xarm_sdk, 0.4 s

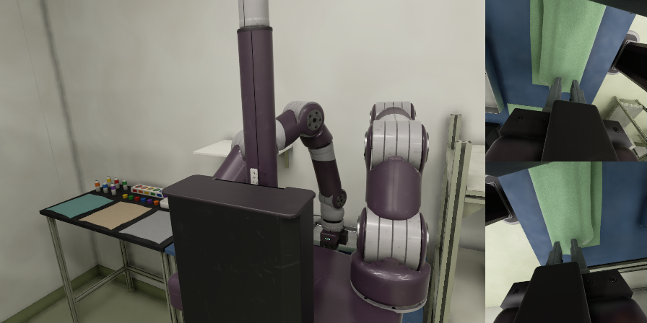R 387 -138 880, 1 1 -100, 100 -1 1, 20. L 388 4 879, 0 0 -100, -100 -1 0, 20. Base. Camera -503 -240 1480, 82 51 -27, 51 -86 -6
right.set_servo_cartesian([386.7, -137.7, 879.7, 179.4, -0.4, 89.6])
right.set_gripper_position(183)
left.set_servo_cartesian([388.1, 4.0, 879.2, 180.0, 0.0, -89.5])
left.set_gripper_position(185)
base.move(0.0, 0.0, 0.0)

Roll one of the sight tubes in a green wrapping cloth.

right.set_servo_cartesian([418.7, -137.8, 881.7, 179.5, -0.4, 89.6])
left.set_servo_cartesian([420.2, 4.1, 880.7, 179.9, 0.0, -89.5])
base.move(0.0, -0.1, 0.0)
